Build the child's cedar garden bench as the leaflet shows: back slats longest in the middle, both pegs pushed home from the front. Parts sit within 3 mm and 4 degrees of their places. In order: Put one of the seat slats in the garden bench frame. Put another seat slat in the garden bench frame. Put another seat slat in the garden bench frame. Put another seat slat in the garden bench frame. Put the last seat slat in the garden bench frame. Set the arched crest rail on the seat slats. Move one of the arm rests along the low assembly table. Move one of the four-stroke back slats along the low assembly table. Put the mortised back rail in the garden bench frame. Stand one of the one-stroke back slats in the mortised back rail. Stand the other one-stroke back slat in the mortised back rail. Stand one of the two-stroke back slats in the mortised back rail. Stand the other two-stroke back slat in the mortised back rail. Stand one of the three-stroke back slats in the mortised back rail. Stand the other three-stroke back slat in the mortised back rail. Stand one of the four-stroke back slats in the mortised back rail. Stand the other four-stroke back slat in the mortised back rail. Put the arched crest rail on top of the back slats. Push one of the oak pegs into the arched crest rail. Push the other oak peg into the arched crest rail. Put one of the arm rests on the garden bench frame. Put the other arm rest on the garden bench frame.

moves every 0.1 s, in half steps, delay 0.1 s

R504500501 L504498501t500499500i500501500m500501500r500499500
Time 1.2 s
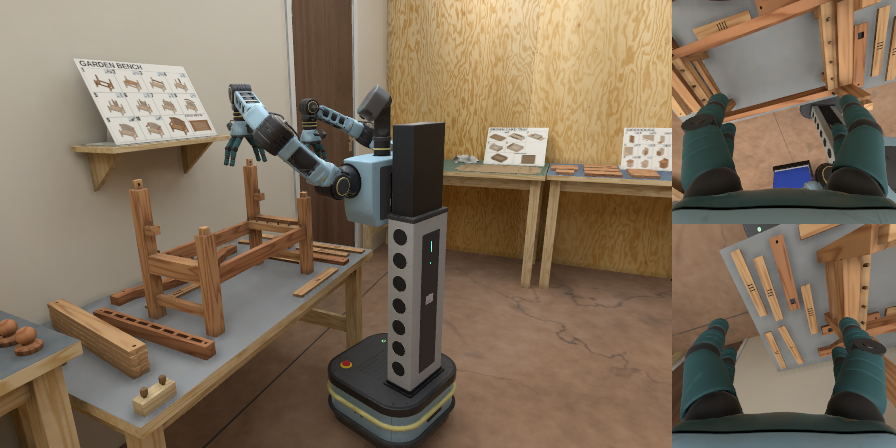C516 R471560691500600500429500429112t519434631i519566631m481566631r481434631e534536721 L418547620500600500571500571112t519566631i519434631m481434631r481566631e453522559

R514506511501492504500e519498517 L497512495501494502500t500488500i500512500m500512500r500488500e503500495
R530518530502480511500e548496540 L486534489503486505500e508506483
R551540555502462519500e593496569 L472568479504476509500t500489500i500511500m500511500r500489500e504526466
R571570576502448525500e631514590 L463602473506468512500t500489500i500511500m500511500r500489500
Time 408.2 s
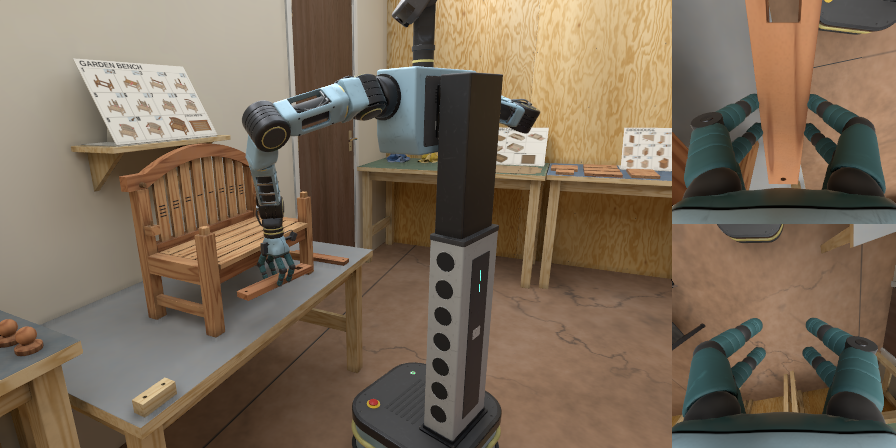C516 R615541684500600500429500571044t519470631i519530631m481530631r481470631e663518634 L450626549502600499574498433043t519529630i519470631m481470631r481529631e456514503

L498328510496576491500
L473330520496578491500
L445338526496578489500
L418348526496576489500
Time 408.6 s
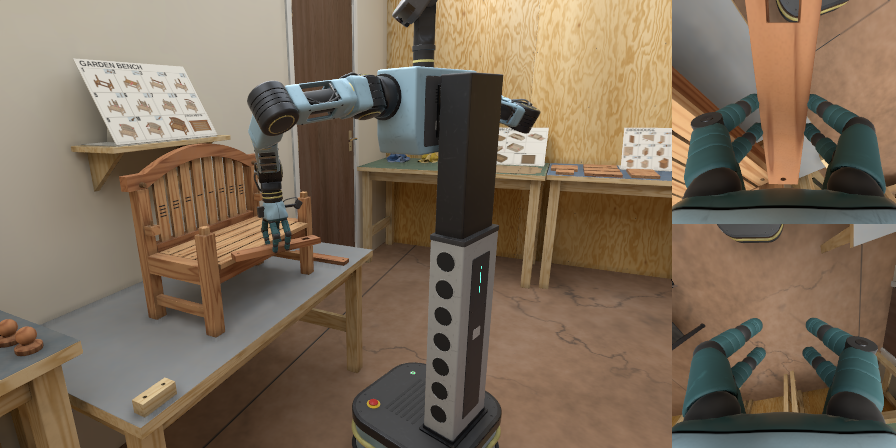C516 R615541684500600500429500571044t519470631i519530631m481530631r481470631e663518634 L450599550504600496543494410043t519529630i519470631m481470631r481529631e462504491

L392368522499570487500
L369386515501564488500
L351408506503558488500
L338424497505552489500e458494558
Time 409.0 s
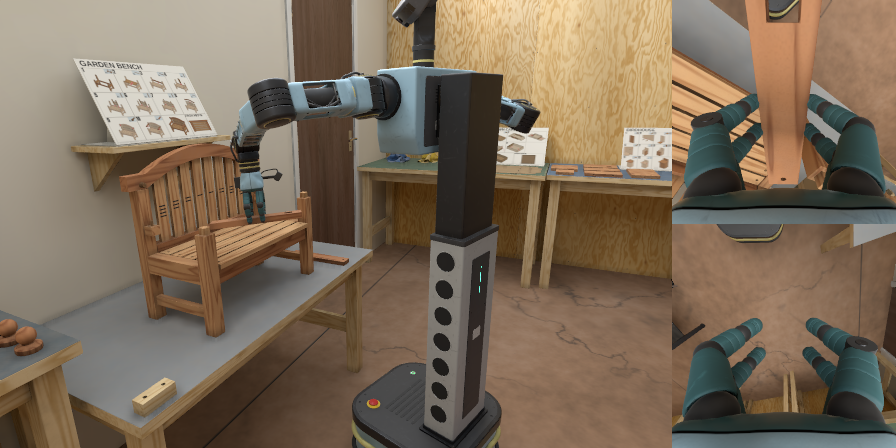C516 R615541684500600500429500571044t519470631i519530631m481530631r481470631e663518634 L434580554508599493507492401043t519529630i519470631m481470631r481529631e462502491

L335438486506550491500e456492564
L338446475509548496500e460490567
L349456451511552505500
L366468430511552513500
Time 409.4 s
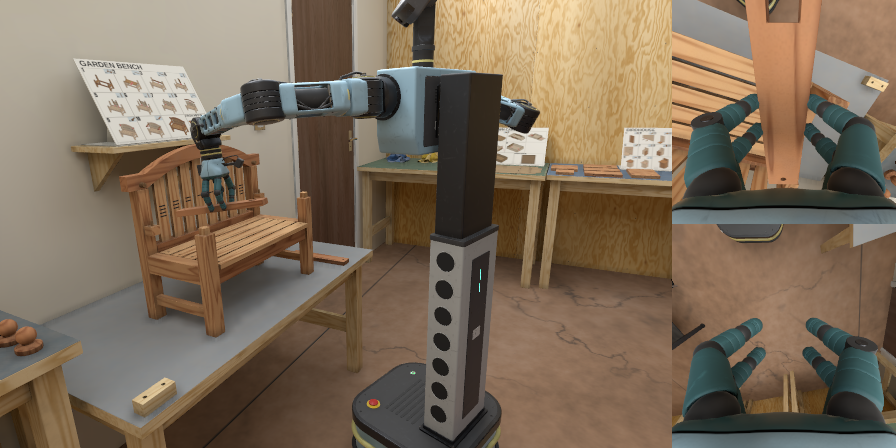C516 R615541684500600500429500571044t519470631i519530631m481530631r481470631e663518634 L409570552512599494480496402043t519529630i519470631m481470631r481529631e456501501

L386494426512548517500
L404520437510540519500
L425540462507526516500
L444544487504516511500t499476492
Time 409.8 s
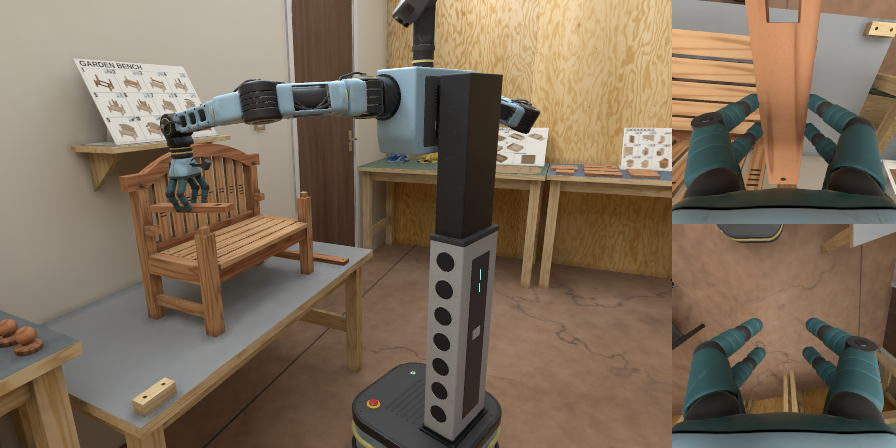C516 R615541684500600500429500571044t519470631i519530631m481530631r481470631e663518634 L391570542504600499457501410043t519529630i519470631m481470631r481529631e454501504

L465532500
hold
hold
L500500498
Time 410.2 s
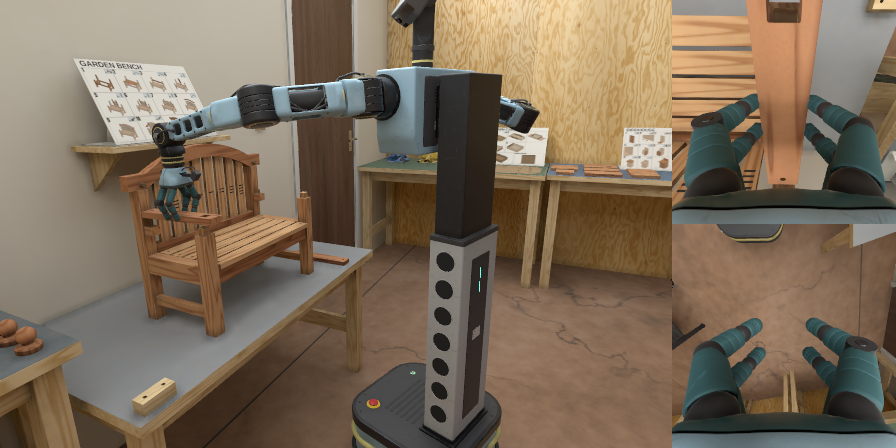C516 R615541684500600500429500571044t519470631i519530631m481530631r481470631e663518634 L385575541501600500453500412043t518529630i519470631m481470631r481529631e452503509

hold
L500500498500500502500
hold
hold
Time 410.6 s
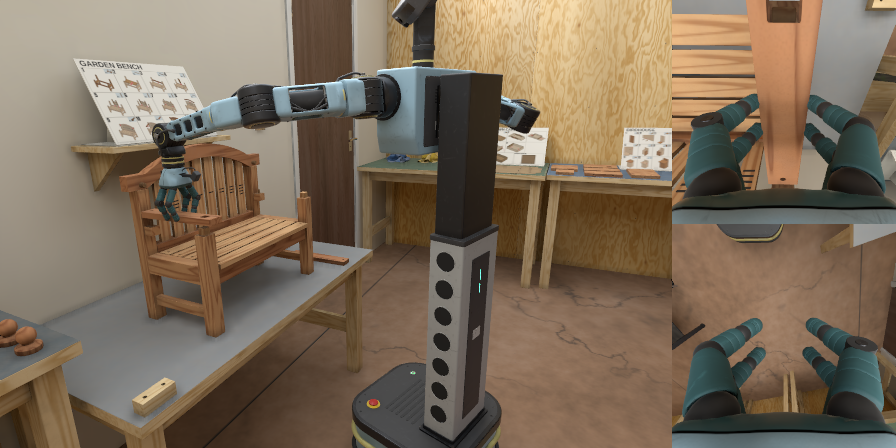C516 R615541684500600500429500571044t519470631i519530631m481530631r481470631e663518634 L384575541500600500453500412043t518529630i519470631m481470631r481529631e452503509

hold
L500500500502500500500
L498502501
L495504503504500501500
L493504504
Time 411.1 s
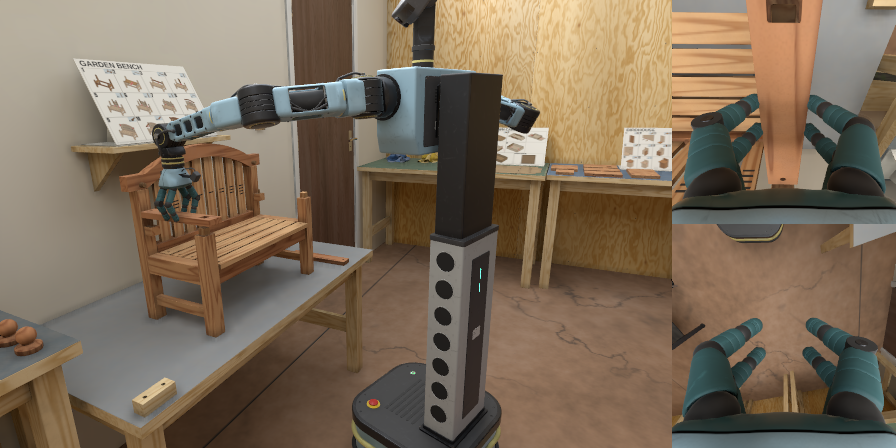C516 R615541684500600500429500571044t519470631i519530631m481530631r481470631e663518634 L384575541500600500453500412043t518529630i519470631m481470631r481529631e452503509

L493506503
L495506503502500500500
L500510502
L500510500
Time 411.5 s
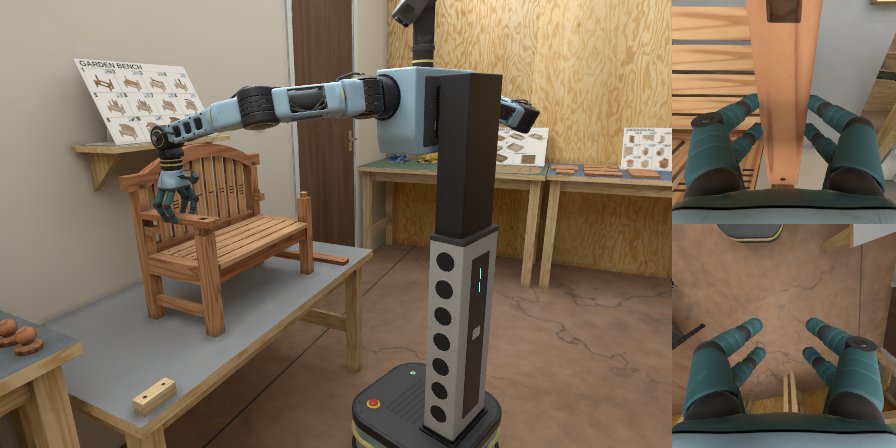C516 R615541684500600500429500571044t519470631i519530631m481530631r481470631e663518634 L383576542500600501453501412043t518529630i519470631m481470631r481529631e451504511

L502512499
L502512499
L502512499
L502514499
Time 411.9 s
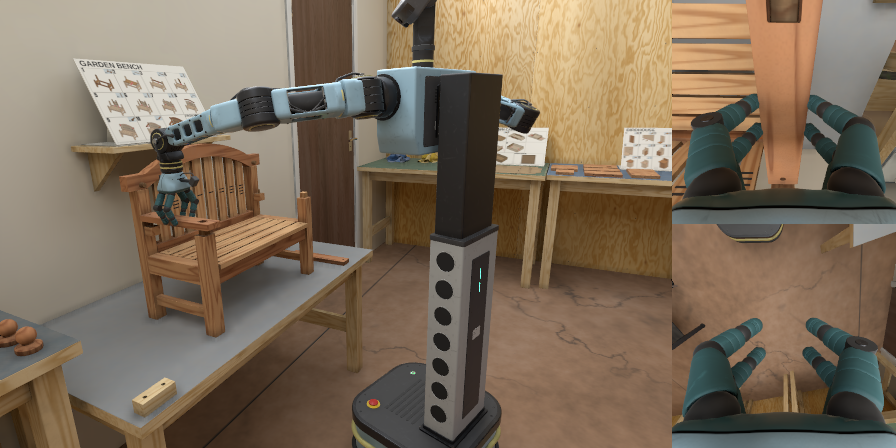C516 R615541684500600500429500571044t519470631i519530631m481530631r481470631e663518634 L383578542500600502453501412043t518529630i519470631m481470631r481529631e451504512

L500514500
L502514500
L502512500
L502512500
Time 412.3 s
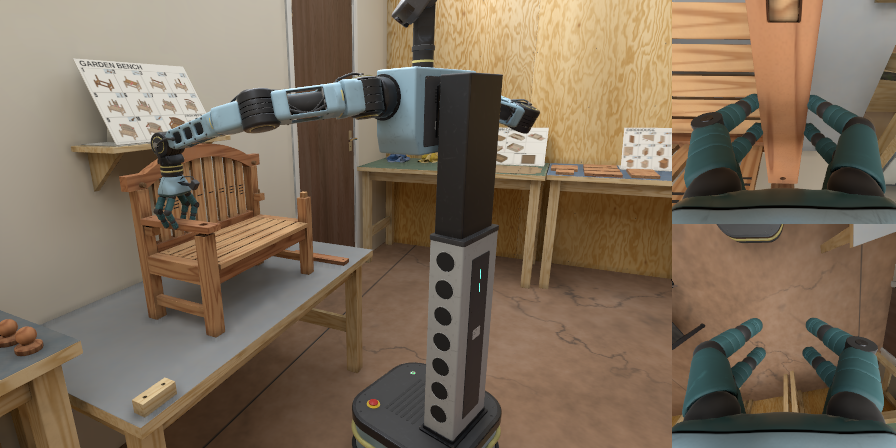C516 R615541684500600500429500571044t519470631i519530631m481530631r481470631e663518634 L383581542500600502453501412043t518529630i519470631m481470631r481529631e451505512

L500514498
L500512498
L500508498
hold
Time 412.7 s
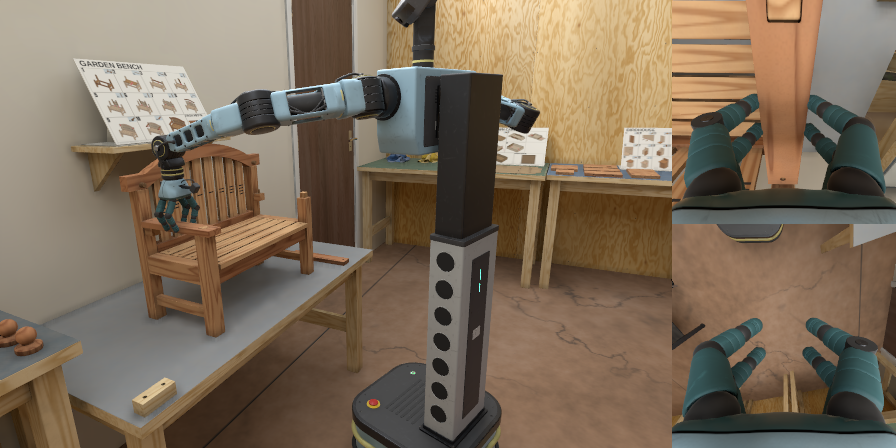C516 R615541684500600500429500571044t519470631i519530631m481530631r481470631e663518634 L383583542500600502453501412043t518529630i519470631m481470631r481529631e451506513

hold
hold
L500500498
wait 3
Lt500485496i500525492m500526491r500476492
Lt500497499i500504499m500505499r500496499
Lt500502500i500498500m500498500r500502500
Lt500504500i500496500m500496500r500504500
Lt500507500i500494500m500494500r500507500
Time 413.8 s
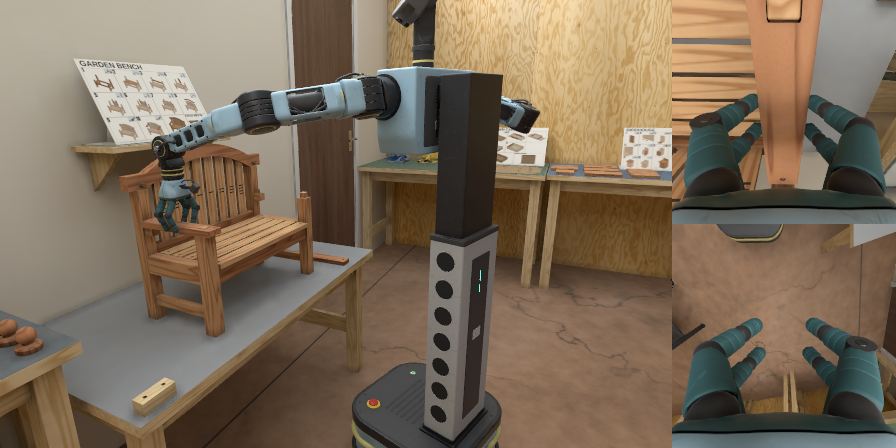C516 R615541684500600500429500571044t519470631i519530631m481530631r481470631e663518634 L383583542500600502453501412047t518531630i519468631m481468631r481531631e451506513

Lt500507501i500494500m500494500r500508500
Li500496500m500496500r500505500
Lt500502501
L502490500
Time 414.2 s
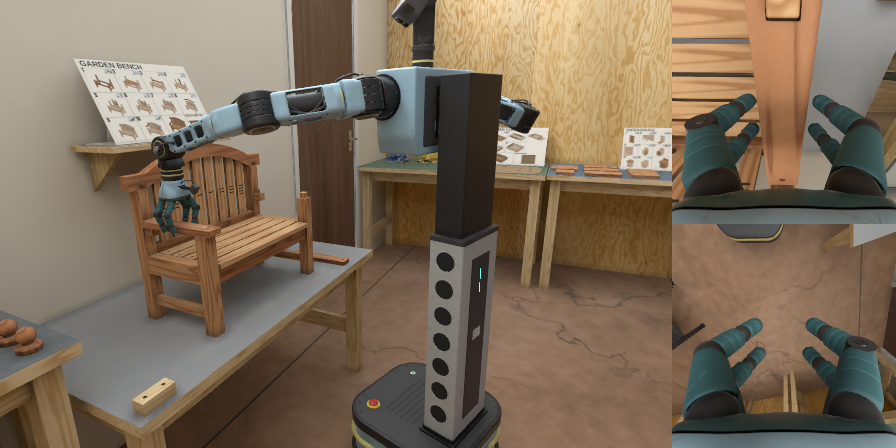C516 R615541684500600500429500571044t519470631i519530631m481530631r481470631e663518634 L383583542500600502453501412060t518538631i519462631m481462631r481538631e451506513

L502472500
L507450504
L520432513500498500500
L540434530
